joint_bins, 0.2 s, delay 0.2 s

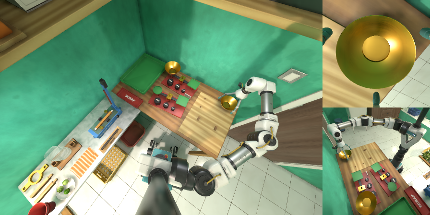R joints 99 52 -91 50 -90 93 -74, 671 -468 63, 0 0 -100, -31 -95 0, 175, tips 0 -95 200, 82 47 199, -82 47 200. Torso joints 276. Camera 122 5 936, 37 11 -92, 26 -96 -1

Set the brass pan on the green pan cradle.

128 129 129 130 128 127 130 243 128 130 128 126 127 128 130 127 128 128
